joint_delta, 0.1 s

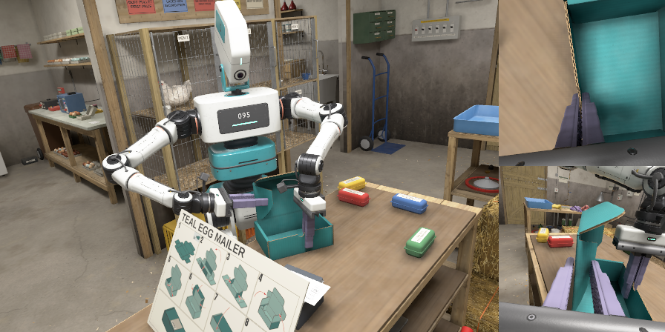R joints 65 56 -86 99 -16 45 -101, 442 -44 157, 0 98 -18, 100 0 0, 26. L joints 92 8 -108 56 -76 73 -45, 577 51 44, 0 -7 -100, -100 0 0, 3. Torso joints 402. Base. Camera 1477 -339 671, -91 23 -34, 28 95 -10

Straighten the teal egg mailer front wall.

R501498502490501508500524 L500499499501500499505497
